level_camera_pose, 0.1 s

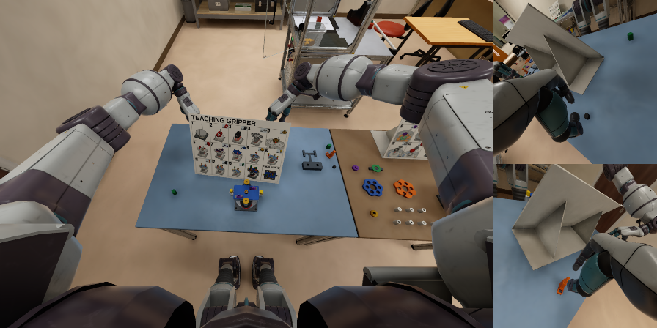R 151 637 601, -6 100 -7, -90 -8 -42, 13, tips 22 35 153, 23 82 155, 9 55 93. L -277 677 627, 1 100 -1, -73 1 68, 13, tips 24 -35 133, 26 -82 135, 9 -54 93. Base. Head 0 60. Camera 747, 0 87 50, 100 0 0
R538659400494600493410492458013t500500500i500500500m500500500 L431669407501600499427501568013t500500500i500500500m500500500 B500500500 E500500

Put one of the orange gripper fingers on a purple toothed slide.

R535664401494600494409492459013 L431669407501600500427501568013t500501500m500499500
